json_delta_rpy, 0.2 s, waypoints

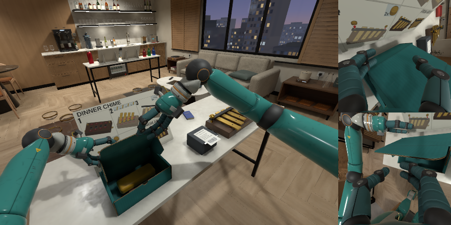R 527 4 1088, 21 67 -71, 27 -74 -62, 22, tips 0 -20 145, 12 19 146, -12 19 147. L 686 107 938, 14 -71 -69, -24 -70 67, 80, tips 0 49 146, 12 -48 146, -12 -48 146. Base. Camera 163 134 1366, 75 -45 -49, -53 -85 -4

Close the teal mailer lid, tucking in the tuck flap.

{"right": {"position": {"x": 17.6, "y": 21.9, "z": 19.7}, "rotation": {"roll": -0.7, "pitch": 4.9, "yaw": 1.0}, "thumb": {"thumb_x": 0.0, "thumb_y": 0.1, "thumb_z": 0.0}, "index": {"index_x": 0.0, "index_y": 0.3, "index_z": -0.1}, "middle": {"middle_x": 0.0, "middle_y": 0.3, "middle_z": 0.1}}, "left": {"position": {"x": 8.0, "y": -37.2, "z": -17.2}, "rotation": {"roll": 0.7, "pitch": 3.6, "yaw": -1.5}, "thumb": {"thumb_x": 0.0, "thumb_y": -0.2, "thumb_z": -0.4}, "index": {"index_x": 0.0, "index_y": 0.1, "index_z": -0.4}, "middle": {"middle_x": 0.0, "middle_y": -0.3, "middle_z": 0.0}}, "base": {"forward": 0.0, "left": 0.1, "turn_left": 0.0}}
